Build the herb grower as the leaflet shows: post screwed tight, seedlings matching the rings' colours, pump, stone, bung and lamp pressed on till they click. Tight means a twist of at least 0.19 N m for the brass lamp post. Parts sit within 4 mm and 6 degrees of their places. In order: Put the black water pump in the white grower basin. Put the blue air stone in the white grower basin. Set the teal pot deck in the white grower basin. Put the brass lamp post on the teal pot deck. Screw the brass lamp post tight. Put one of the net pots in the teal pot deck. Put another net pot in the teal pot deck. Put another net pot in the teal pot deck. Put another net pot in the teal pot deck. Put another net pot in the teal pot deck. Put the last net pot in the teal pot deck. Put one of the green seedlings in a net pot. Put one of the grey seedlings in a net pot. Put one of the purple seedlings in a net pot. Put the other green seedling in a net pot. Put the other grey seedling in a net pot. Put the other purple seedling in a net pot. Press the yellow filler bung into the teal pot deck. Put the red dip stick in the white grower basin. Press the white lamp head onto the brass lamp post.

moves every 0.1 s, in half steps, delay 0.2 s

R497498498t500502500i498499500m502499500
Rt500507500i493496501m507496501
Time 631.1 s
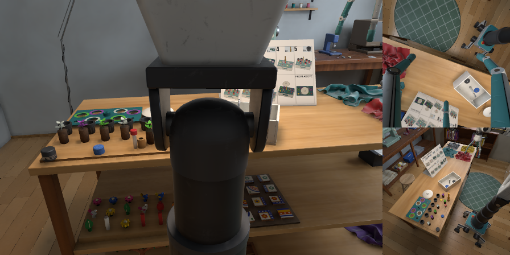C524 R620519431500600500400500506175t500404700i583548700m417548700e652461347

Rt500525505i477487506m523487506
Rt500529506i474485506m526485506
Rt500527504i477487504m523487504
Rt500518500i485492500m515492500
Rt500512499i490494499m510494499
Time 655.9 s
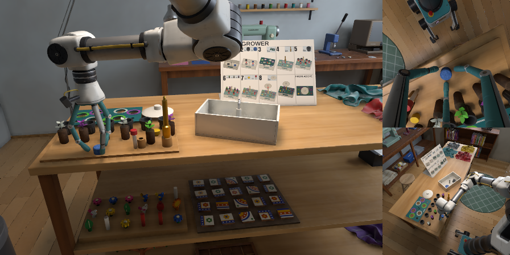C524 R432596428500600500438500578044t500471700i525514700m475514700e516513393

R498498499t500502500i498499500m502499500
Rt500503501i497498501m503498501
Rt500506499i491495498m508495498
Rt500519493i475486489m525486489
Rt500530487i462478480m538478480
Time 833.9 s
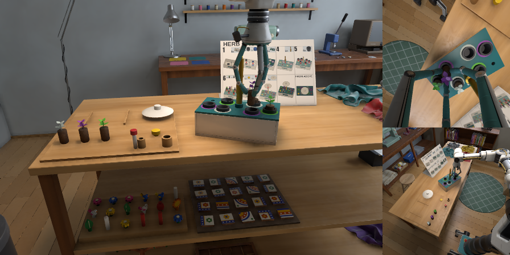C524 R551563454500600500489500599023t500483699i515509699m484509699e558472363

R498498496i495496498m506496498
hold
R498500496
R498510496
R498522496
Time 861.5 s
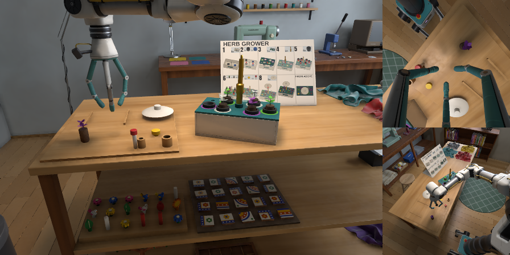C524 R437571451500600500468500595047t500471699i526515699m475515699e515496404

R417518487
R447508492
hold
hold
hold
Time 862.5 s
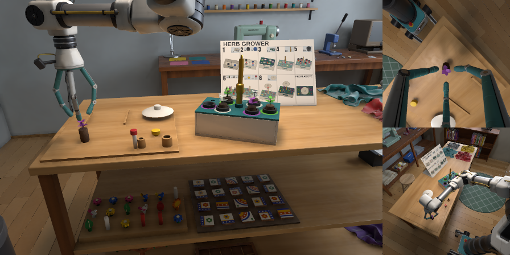C524 R414576448500600500468500595047t500471699i526515699m475515699e498501409

R498552496
R498552499
R499548497
R499536497
hold
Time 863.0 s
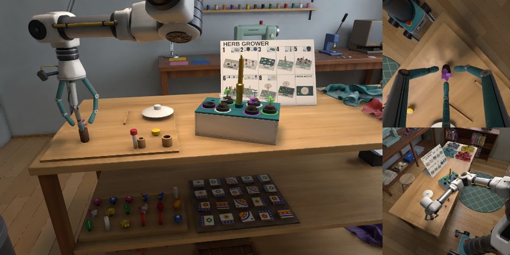C524 R414586448500600500468500595047t500471699i526515699m475515699e497505408

hold
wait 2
R499500497t500505500i496498500m504498500
R501502498t500511500i491495500m509495500
Rt500511500i491495500m510495500
Rt500502500i497498500m503498500
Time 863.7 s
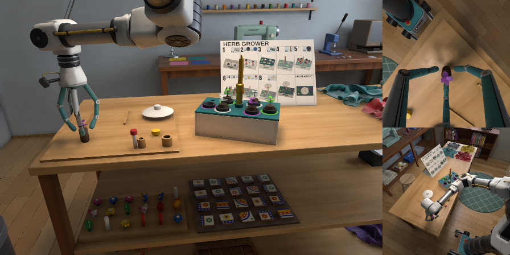C524 R414589448500600500468500595045t500472699i525515699m475514699e496507407

R498500499t500505498i493496498m507496498
hold
Rt500505499
hold
hold
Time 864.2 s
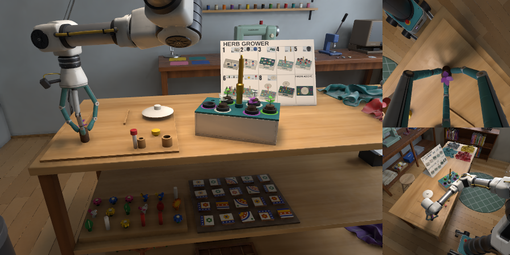C524 R415590448500600500468500595025t500482698i517510699m484509699e496507407

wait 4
R499494497
R499478497
R503460499
R523444504
R550440510e547464502
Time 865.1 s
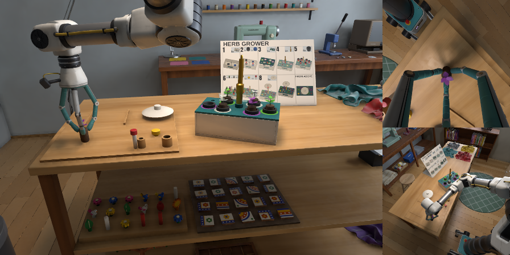C524 R415589448500600500468500595024t500482699i517510699m484509699e496507407

R585446517e571460493
R609456523e586460483
R626466526e592464472
R629468528e591464467
R630470527e585462464
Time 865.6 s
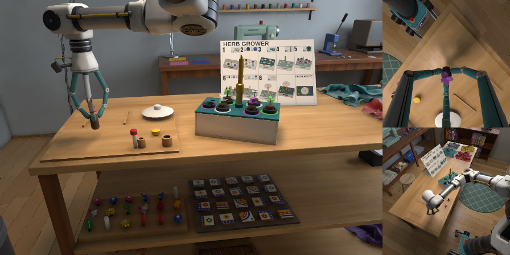C524 R427579450500600500468500595024t500482699i516510699m484509699e507500406

R630470527
R630470527
R629470528
R629468528499502497500
R629468528
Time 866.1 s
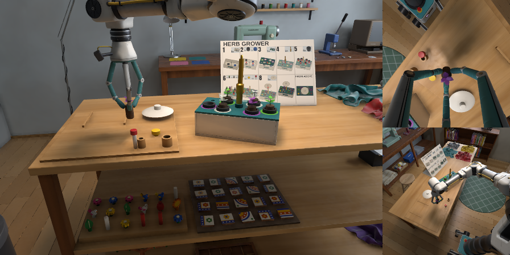C524 R455573457499600500468500595023t500482699i516510699m485509699e526492398

R630468527
R630468527
R630468527e545462466
R629468528
R627468527
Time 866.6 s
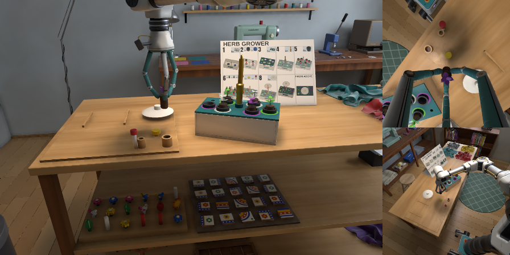C524 R483567463500600500469500595023t500483699i516510699m485509699e538486390

R626472526
R612482523
R591498518
R557514510
R530526504
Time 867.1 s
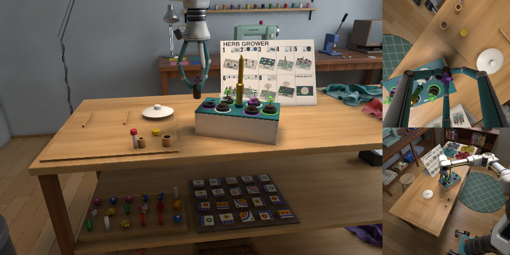C524 R510561469500600500469500595023t500483699i516510699m485509699e545479384

R510522499
hold
hold
hold
hold
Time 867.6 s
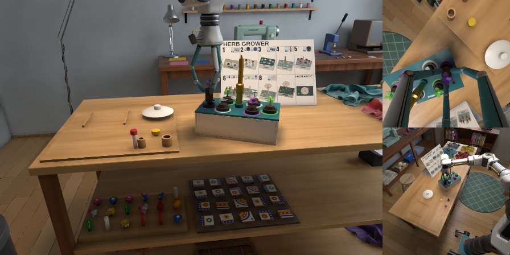C524 R518565471500600500469500595023t500483699i516510699m485509699e545480383

Rm506498499
R498504499
R498516499
R499528497
R498534496
R498536496
